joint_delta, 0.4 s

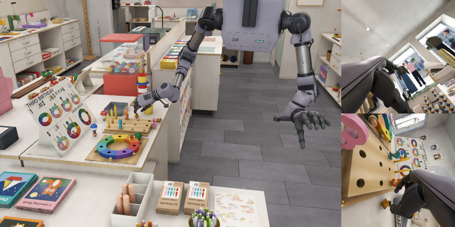R joints -38 31 98 -41 -62 64, 218 -579 56, -23 -61 -76, 84 -52 16, 18, tips 15 24 124, 22 69 126, 5 43 74, -11 40 66, -27 38 59. L joints 0 15 110 123 26 -112, 602 333 269, 84 29 -45, -42 -16 -89, 96, tips 15 12 123, 26 -105 124, 5 -106 125, -16 -106 122, -40 -102 103. Torso joints 582. Base. Camera 1654 290 779, -83 -38 -41, -42 91 -1

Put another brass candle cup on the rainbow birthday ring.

R511504425480553546496t500503500i500497499m500500500r500500500l500500500 B500500500
